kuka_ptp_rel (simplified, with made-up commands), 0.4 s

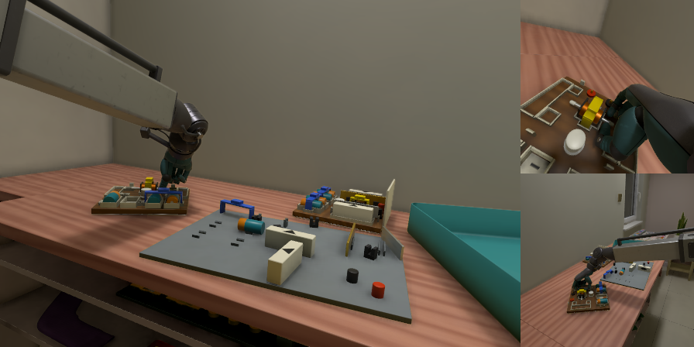R joints 20 75 273 39 -57 -46, 824 -152 24, -7 26 -96, 96 26 0, 0, tips 18 33 104, 19 62 104, 7 33 76, -8 30 69, -18 32 61. Torso joints 703. Base. Camera -6 -466 244, 98 7 -18, 8 -99 6

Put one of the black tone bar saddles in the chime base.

PTP_REL {A1 0.00, A2 2.53, A3 -8.1, A4 -0.99, A5 -1.99, A6 1.85}
GRIP(1.0)
SET_middle({middle_x -0.7, middle_y 1.0, middle_z 5.8})
SET_ring({ring_x 0.2, ring_y 1.2, ring_z 3.9})
SET_little({little_x 0.6, little_y 0.2, little_z 4.0})
